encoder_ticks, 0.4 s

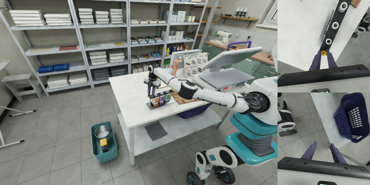R joints -43 18 23 130 -145 71 -72, 258 -360 728, 36 7 -93, 86 -40 31, 60. L joints 108 67 -111 54 -82 90 -62, 472 609 984, 0 0 -100, -75 -66 0, 23. Torso joints 377. Base. Camera -244 915 1610, 76 -21 -61, -25 -97 3
1560,2258,2307,3526,395,2856,1226,60,3274,2808,788,2665,1118,3077,1339,23,377,0,0,2048

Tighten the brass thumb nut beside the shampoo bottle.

1560,2258,2307,3528,396,2858,1227,60,3268,2807,799,2662,1114,3082,799,21,376,0,0,2048
